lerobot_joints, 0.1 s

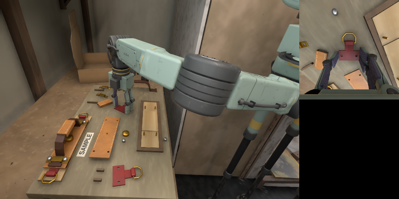R joints -21 105 94 96 75 85 58, 698 -243 39, 0 0 -100, -75 67 0, 57. Torso joints 617. Base. Camera 716 332 436, -19 -82 -53, -98 19 6
{"j1.pos": -21.0, "j2.pos": 105.3, "j3.pos": 93.9, "j4.pos": 95.6, "j5.pos": 75.1, "j6.pos": 84.8, "j7.pos": 58.4, "grip.pos": 48, "t1.pos": 617.2, "forward.pos": 0.0, "left.pos": 0.0, "turn_left.pos": 0.0}

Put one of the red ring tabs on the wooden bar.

{"j1.pos": -21.0, "j2.pos": 105.3, "j3.pos": 93.9, "j4.pos": 95.6, "j5.pos": 75.1, "j6.pos": 84.7, "j7.pos": 58.4, "grip.pos": 39, "t1.pos": 617.0, "forward.pos": 0.0, "left.pos": 0.0, "turn_left.pos": 0.0}
